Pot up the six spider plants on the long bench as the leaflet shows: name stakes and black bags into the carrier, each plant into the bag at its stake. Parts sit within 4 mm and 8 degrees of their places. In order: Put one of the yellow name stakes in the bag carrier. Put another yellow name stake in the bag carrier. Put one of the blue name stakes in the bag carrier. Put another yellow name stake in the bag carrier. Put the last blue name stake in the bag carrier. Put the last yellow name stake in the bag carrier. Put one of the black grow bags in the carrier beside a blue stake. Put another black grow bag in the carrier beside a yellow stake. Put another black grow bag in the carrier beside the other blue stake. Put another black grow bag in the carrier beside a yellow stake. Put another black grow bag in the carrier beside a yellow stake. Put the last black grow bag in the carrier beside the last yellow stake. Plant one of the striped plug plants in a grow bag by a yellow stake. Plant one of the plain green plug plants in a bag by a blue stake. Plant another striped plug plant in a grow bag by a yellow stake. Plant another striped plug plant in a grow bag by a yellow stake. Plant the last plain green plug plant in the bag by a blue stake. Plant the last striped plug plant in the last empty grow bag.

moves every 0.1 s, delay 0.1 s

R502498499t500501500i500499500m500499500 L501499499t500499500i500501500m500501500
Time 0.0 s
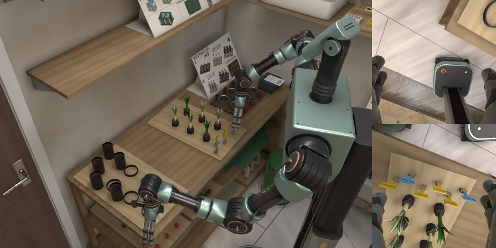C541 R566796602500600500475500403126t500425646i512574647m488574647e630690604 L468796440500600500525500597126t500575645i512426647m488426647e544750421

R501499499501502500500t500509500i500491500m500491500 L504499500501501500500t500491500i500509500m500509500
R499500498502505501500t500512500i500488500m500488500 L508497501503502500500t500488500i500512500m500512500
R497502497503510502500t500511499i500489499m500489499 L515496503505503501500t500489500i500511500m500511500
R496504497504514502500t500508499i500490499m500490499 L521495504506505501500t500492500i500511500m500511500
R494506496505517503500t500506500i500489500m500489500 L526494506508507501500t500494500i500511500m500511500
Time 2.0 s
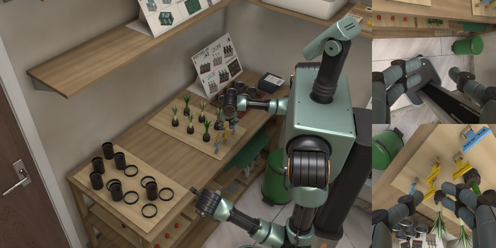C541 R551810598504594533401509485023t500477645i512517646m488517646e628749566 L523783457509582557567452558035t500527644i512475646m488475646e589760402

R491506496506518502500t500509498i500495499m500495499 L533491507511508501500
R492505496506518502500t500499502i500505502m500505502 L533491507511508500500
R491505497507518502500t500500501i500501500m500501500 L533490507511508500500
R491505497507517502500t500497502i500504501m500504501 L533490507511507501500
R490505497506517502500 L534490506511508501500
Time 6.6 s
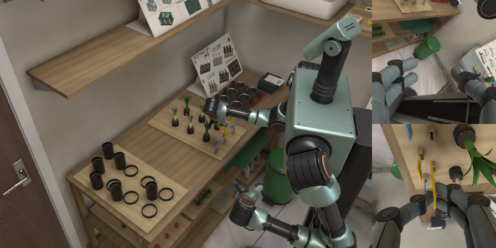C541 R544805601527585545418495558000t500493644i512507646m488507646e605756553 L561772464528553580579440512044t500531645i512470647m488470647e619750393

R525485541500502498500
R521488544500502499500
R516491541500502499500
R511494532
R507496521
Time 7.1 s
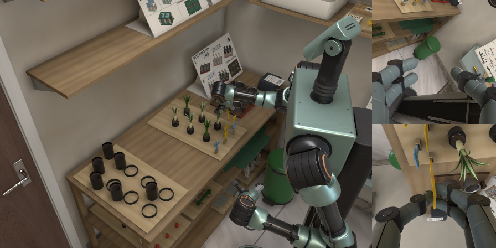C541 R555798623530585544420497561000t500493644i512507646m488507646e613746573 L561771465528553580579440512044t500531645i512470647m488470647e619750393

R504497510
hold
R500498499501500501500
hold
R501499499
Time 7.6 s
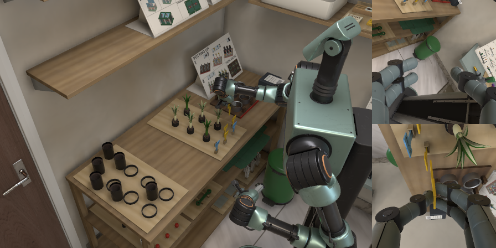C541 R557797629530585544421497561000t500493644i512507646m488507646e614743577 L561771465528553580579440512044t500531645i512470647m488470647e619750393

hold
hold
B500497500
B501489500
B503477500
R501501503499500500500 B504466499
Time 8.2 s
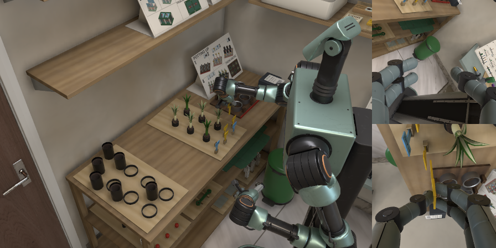C541 R557797630530584545421496561000t500493644i512507646m488507646e615743579 L561771466528553580579440512044t500531645i512470647m488470647e620750395

B505456499
B506447499
B507440499
B507438499
B506438499
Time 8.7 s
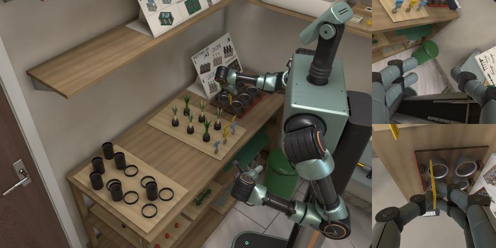C541 R561797656530585544421497561000t500493644i512507646m488507646e618743604 L565771492528553580579440512044t500531645i512470647m488470647e623750420

B506438499
B506440499
B506447499
B505455499
B504465500
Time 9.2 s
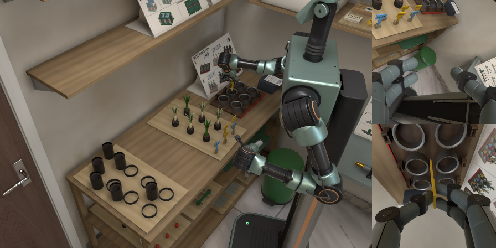C541 R567798690530585543421497561000t500493644i512507646m488507646e624743637 L570771526529553580579440512044t500531645i512470647m488470647e627750453

B503475500
B502487500
R501497496
hold
hold
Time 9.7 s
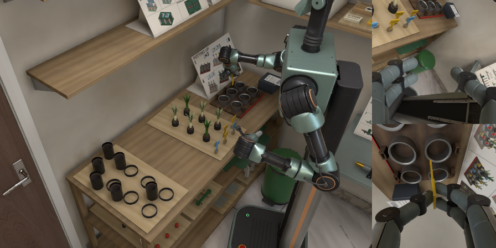C541 R569798701530585543421497561000t500493644i512507646m488507646e626743649 L571771537529553580579440512044t500531645i512470647m488470647e629750464

hold
hold
R501501501 L501500501
R501504499e500505500 L501505499e500505499
R500511497e500513500 L501513498e500513499
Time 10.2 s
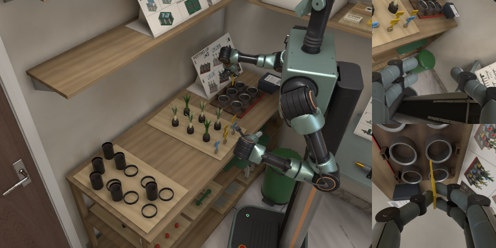C541 R569798701530585544421497561000t500493644i512507646m488507646e625743649 L571772537529553580579440512044t500531645i512470647m488470647e629750465

R500518497e500520499 L501520497e500519500
R500522499e499522499 L501523498e500521500
R501522500e500522499 L501522499e500521500
R501518499e501520501 L501518500e499521500
R501510499t500523486i500479489m500480489e501514502 L501510499e499516500
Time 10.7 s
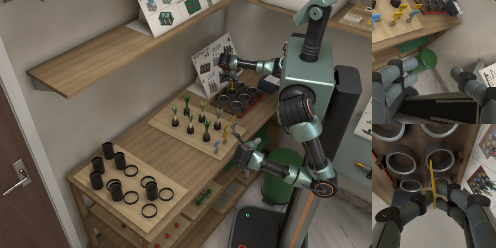C541 R569808701531585544421497561000t500493644i512507646m488507646e625753648 L571782537529553580579440512044t500531645i512470647m488470647e629759464

hold
hold
hold
L500501499
hold
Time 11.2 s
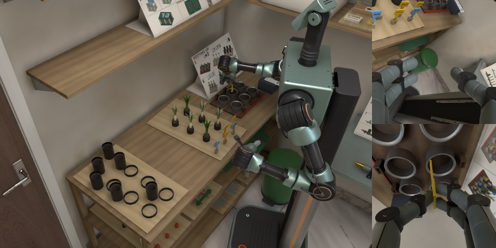C541 R569811701530585544421497561000t500493644i512507646m488507646e626756649 L571785537529553580579440512044t500531645i512470647m488470647e629763464

R501499504
R503498512 L501499499
R506498523
R507499535500500501500
R508500543
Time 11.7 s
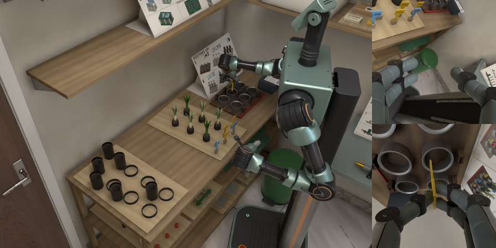C541 R570811706531585544421497561000t500493644i512507646m488507646e625754651 L571785537529553580579440512044t500531645i512470647m488470647e629763464

R508502546500499502500
R507504547
R507505543
R506505534501500501500
R505504524
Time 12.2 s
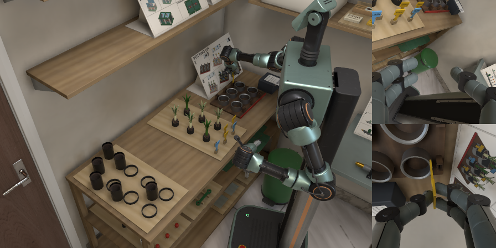C541 R574813732529586543421496561000t500493644i512507646m488507646e618747658 L571785537529553580579440512044t500531645i512470647m488470647e629763464

R503503513
hold
hold
R501499499
hold
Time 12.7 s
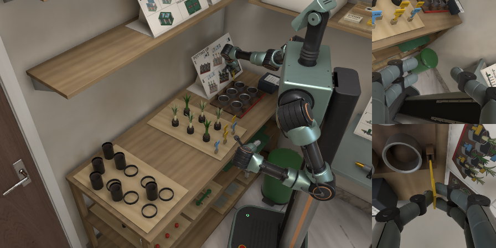C541 R575815739528585544421495561000t500493644i512507646m488507646e613745659 L571785537529553580579440512044t500531645i512470647m488470647e629763464

hold
R501498498
hold
R502498500499499501500
R502499500498498502500
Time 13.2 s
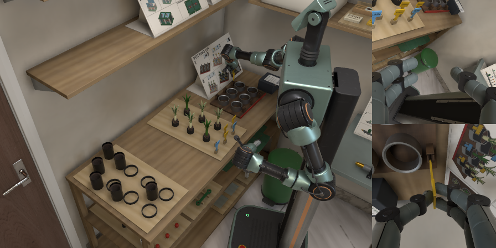C541 R575815739528586544421495561000t500493644i512507646m488507646e614745659 L571785537529553580579440512044t500531645i512470647m488470647e629763464

R502500500499498502500
R501500500499498502500
R501501500
R501503499499499501500
R501504498
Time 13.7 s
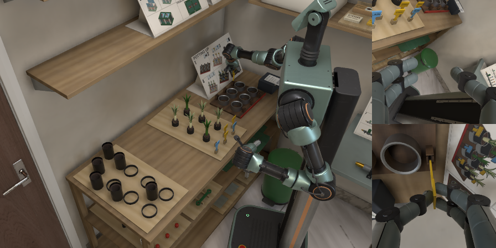C541 R576816740524587542419494559000t500493644i512507646m488507646e615745660 L571785537529553580579440512044t500531645i512470647m488470647e629763464

R501505499
R501505499
R500503498
R500503499
R500504499
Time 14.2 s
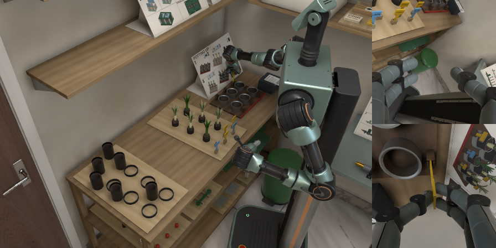C541 R576819740524588542419494558000t500493644i512507646m488507646e614745659 L571785537529553580579440512044t500531645i512470647m488470647e629763464

R501504498500499500500
R501504498
R501504499
R500504499
R501504499
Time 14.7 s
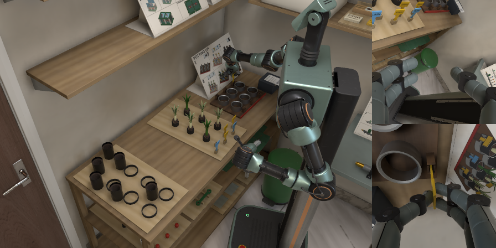C541 R576823740523588542418494558000t500493644i512507646m488507646e612746658 L571785537529553580579440512044t500531645i512470647m488470647e629763464

R501504498
R500503498t500517491i500485492m500485493
R500501499t500505498i500495498m500496498
Rt500499500i500501500m500501500
Rt500498500i500502500m500502500
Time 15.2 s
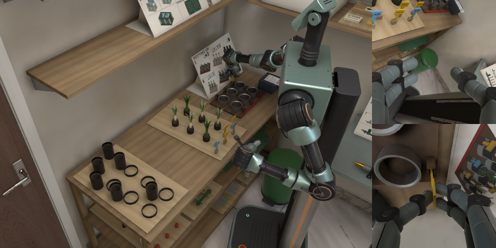C541 R576825740523588542418494558000t500492645i512507646m488507646e610746658 L571785537529553580579440512044t500531645i512470647m488470647e629763464

Rt500497500i500503500m500503500
Rt500496500i500505500m500504500
Rt500494500i500506500m500506500
hold
hold
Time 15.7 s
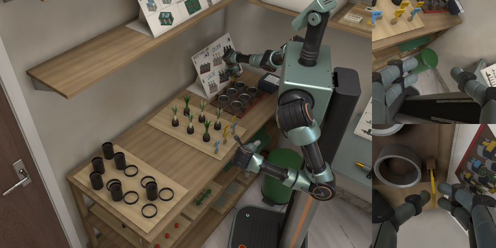C541 R576825740523588542418494558011t500486645i512514647m488513646e610746658 L571785537529553580579440512044t500531645i512470647m488470647e629763464

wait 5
R501498498
hold
hold
R500497499
R500488499
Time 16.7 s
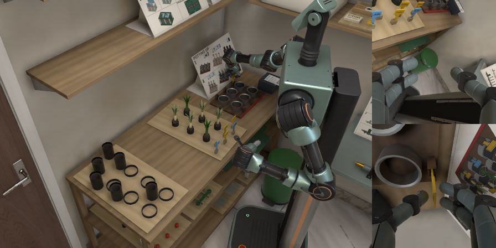C541 R576825739523588542418494558014t500484645i512515647m488515647e610746658 L571785537529553580579440512044t500531645i512470647m488470647e629763464

R500479498
R501476496
R501476492t500497500i500502500m500502500
R499481484
R496487474499500500500m500502500
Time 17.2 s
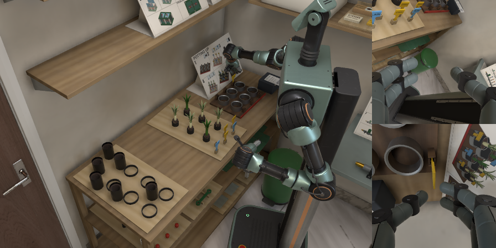C541 R575814737523588542418494557017t500482645i512516647m488516647e618745660 L571785537529553580579440512044t500531645i512470647m488470647e629763464

R495493462498500500500
R494499453498500500500
R494503447497500500500
R494504447497500501500
R494505446497500501500
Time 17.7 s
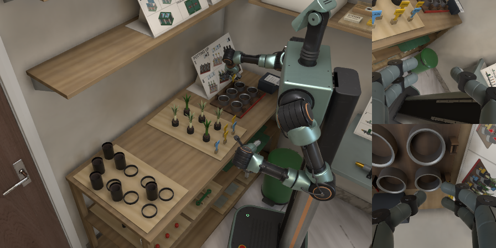C541 R572813714523589539418496557019t500481645i512517647m488517647e628748657 L571785537529553580579440512044t500531645i512470647m488470647e629763464

R494505447496500501500
R495503447495500502500
R496502446495500503500
R497501447496500503500
R497501446495500503500
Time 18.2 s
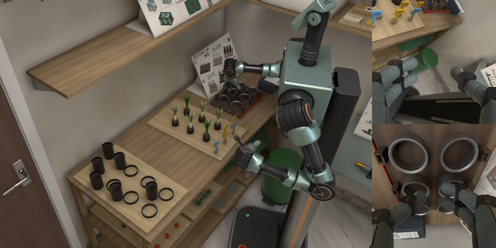C541 R569816685519593533418496557019t500481645i512517647m488517647e634755649 L571785537529553580579440512044t500531645i512470647m488470647e629763464

R497500446495500504500
R498500447495500504500
R499500445494500504500
R499500446495500504500
R498500449496500504500
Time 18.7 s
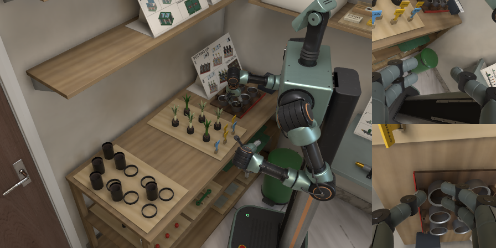C541 R567816655511596524418495557019t500481645i512517647m488517647e639764633 L571785537529553580579440512044t500531645i512470647m488470647e629763464

R498501453496500503500
R499501464497500502500
R499501475498500501500
R500500488
hold
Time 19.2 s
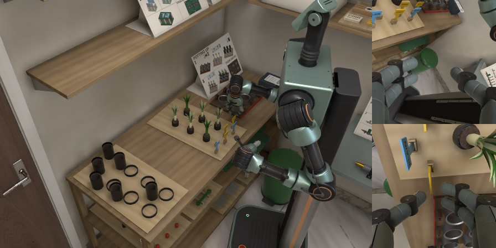C541 R566817635507598519418495558019t500481645i512517647m488517647e639771611 L571785536529553580579440512044t500531645i512470647m488470647e629763464

hold
hold
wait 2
R500500500
R500501500
hold
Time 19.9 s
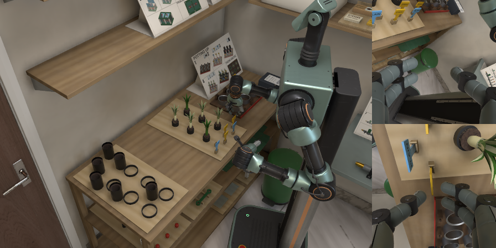C541 R566817635507598519418495558019t500481645i512517647m488517647e639772610 L571785536529553580579440512044t500531645i512470647m488470647e629763464

hold
R500499500
hold
R501502499t500501500i500499500m500499500
R502507498499500500500t500506498i500494498m500495498
R503511498t500501500i500498500m500499500
R502513499t500506498i500495498m500495498
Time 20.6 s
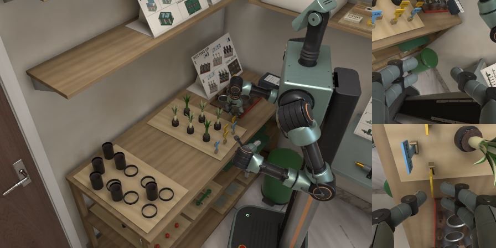C541 R566819634507598518418495558016t500483645i512516646m488516646e639772610 L571785536529553580579440512044t500531645i512470647m488470647e629763464

R501513499t500500501i500499501m500499501
R500512499t500502501i500497501m500497501
R500508499t500501502i500497501m500498501
Rt500503501i500495500m500496500
R501500500t500504500i500495500m500495500
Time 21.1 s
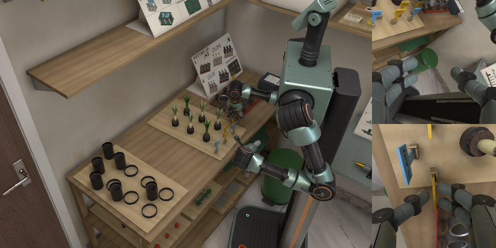C541 R566826634507598518418495558009t500486645i512511647m488512647e640772608 L571785536529553580579440512044t500531645i512470647m488470647e629763464

Rt500505500i500495500m500495500
Rt500505500i500495500m500495500
Rt500502499i500498499m500498499
Rt500512494i500490495m500491496
Rt500521488i500483491m500484492
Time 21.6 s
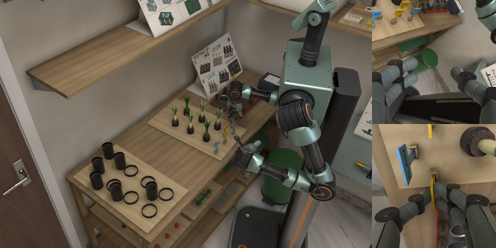C541 R566826634507598518418495558000t500490646i512507647m488508647e640772608 L571785536529553580579440512044t500531645i512470647m488470647e629763464

Rt500525485i500480489m500481490
R500495500
R500486500t500524485i500479489m500481490
R501478500
R500474501
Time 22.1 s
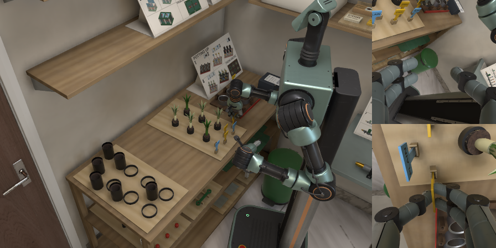C541 R566822634507598518418495558000t500492644i512506646m488506646e640772608 L571785537529553580579440512044t500531645i512470647m488470647e629763464

R499476505
R498481511
R497488521
R494493533500500499500
R493497544
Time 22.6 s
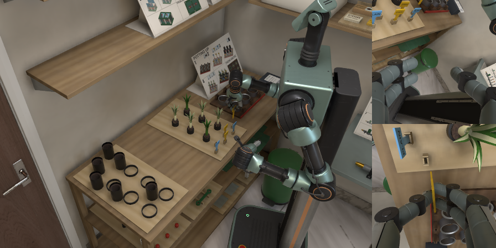C541 R565812641507598518418495558000t500492644i512506646m488506646e639770619 L571785536529553580579440512044t500531645i512470647m488470647e629763464

R492501550501500499500
R493503550
R493503552
R495502552
R496500552500501500500
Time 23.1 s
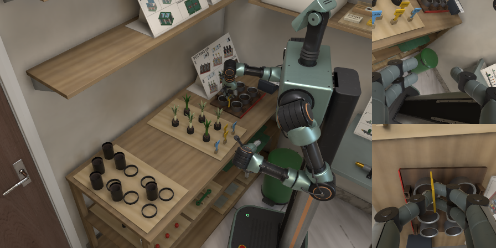C541 R561813669509598519418496558000t500492644i512506646m488506646e634759644 L571785537529553580579440512044t500531645i512470647m488470647e629763464

R496498552
R497497553501501501500
R498497551501502502500
R500497551
R502499550500501501500
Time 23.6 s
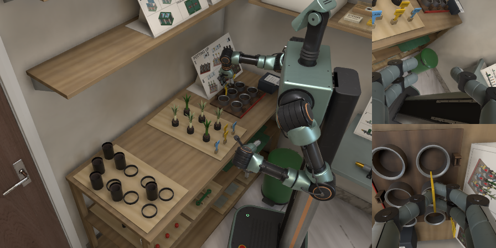C541 R559813699509598518420496560000t500492644i512506646m488506646e628749656 L571785537529553580579440512044t500531645i512470647m488470647e629763464

R503501547500501501500
R504502540
R504503528
R503502515
R502500505
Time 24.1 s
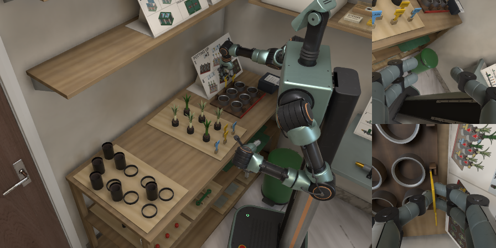C541 R561815720508598517421496561000t500492644i512506646m488506646e618745660 L571785537529553580579440512044t500531645i512470647m488470647e629763464

R501499499501501500500
hold
hold
R500500499500500501500
R500502498500500502500
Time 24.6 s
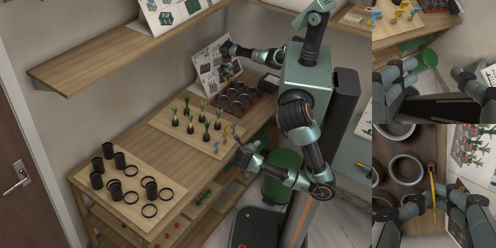C541 R561815721508598518421495562000t500492644i512506646m488506646e617744660 L571785537529553580579440512044t500531645i512470647m488470647e629763464

R500503498500500502500
R500504498
R501504498500500501500
R501504498
R501504499
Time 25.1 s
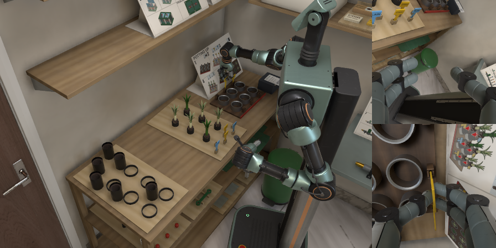C541 R561818721505598518422493562000t500492644i512506646m488506646e617745660 L571785537529553580579440512044t500531645i512470647m488470647e629763464

R500504499
R501504499
R501504499
R500504499
R500504499
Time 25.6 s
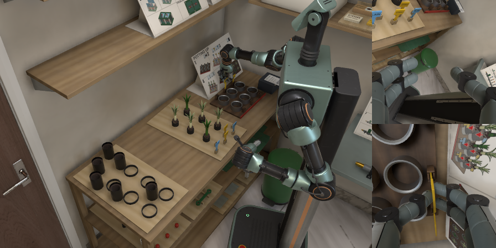C541 R561821721505598518422493562000t500492644i512506646m488506646e616746659 L571785537529553580579440512044t500531645i512470647m488470647e629763464

R501504498
R501503498t500523487m500480490
R501504499
R500504499
R500504499t500521488i500481490m500482491
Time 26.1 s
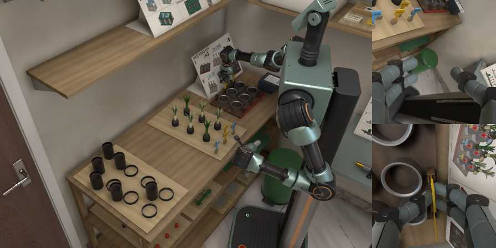C541 R561824721505598518422493562000t500492644i512506646m488506646e614747658 L571785537529553580579440512044t500531645i512470647m488470647e629763464

R501502499t500510495i500491496m500492496
Rt500499500i500501500m500501500
Rt500498500i500502500m500502500
Rt500498500i500503500m500503500
Rt500497500i500503500m500503500
